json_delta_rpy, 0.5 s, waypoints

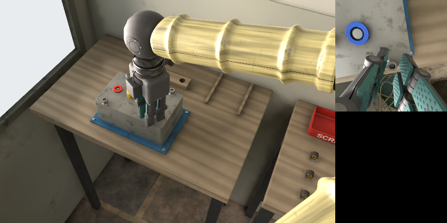R 576 -165 117, 0 0 -100, -70 -72 0, 19. Camera 116 -295 707, 62 12 -77, 20 -98 0

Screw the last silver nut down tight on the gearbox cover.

{"arm": {"position": {"x": 72.7, "y": 42.6, "z": 31.2}, "rotation": {"roll": 0.1, "pitch": 0.0, "yaw": 47.1}}}
